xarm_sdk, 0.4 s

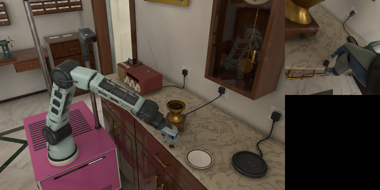R 797 374 41, 0 1 -100, 49 87 0, 22, tips 12 15 104, 13 63 105, 5 36 62, -9 34 55, -18 33 50. Camera 1435 -144 755, -76 44 -49, 52 85 -4
arm.set_servo_cartesian([796.7, 373.7, 40.6, 179.8, -0.4, 150.9])
arm.set_gripper_position(236)
arm.move_thumb(12.3, 14.7, 104.4)
arm.move_index(12.9, 63.1, 105.4)
arm.move_middle(5.2, 36.3, 62.3)
arm.move_ring(-8.6, 33.9, 55.3)
arm.move_little(-18.1, 32.5, 50.4)

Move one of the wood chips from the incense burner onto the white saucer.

arm.set_servo_cartesian([801.4, 381.3, 21.5, 179.9, -0.5, 153.1])
arm.set_gripper_position(237)
arm.move_thumb(12.4, 14.6, 104.4)
arm.move_index(12.9, 63.2, 105.4)
arm.move_middle(5.2, 36.4, 62.4)
arm.move_ring(-8.7, 33.9, 55.2)
arm.move_little(-17.9, 32.5, 50.5)
